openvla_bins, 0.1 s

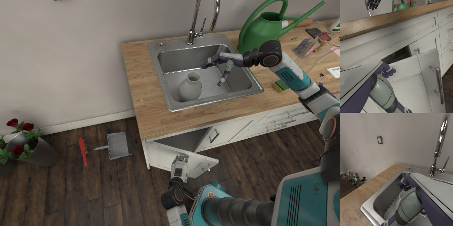R 179 -169 687, -63 66 41, -53 -75 39, 93, tips 15 -10 122, 21 104 119, 4 105 123, -13 105 119, -28 101 98. L 84 289 835, 28 26 92, -5 96 -26, 93, tips 15 10 122, 21 -103 119, 4 -105 123, -13 -106 119, -28 -102 98. Camera 1379, 8 -50 -86

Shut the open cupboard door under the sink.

128 128 128 128 128 128 255 128 128 128 128 128 128 128 128 128 128 128 128 128 128 128 132 116 139 136 122 124 255 128 128 128 128 128 128 128 128 128 128 128 128 128 128 128
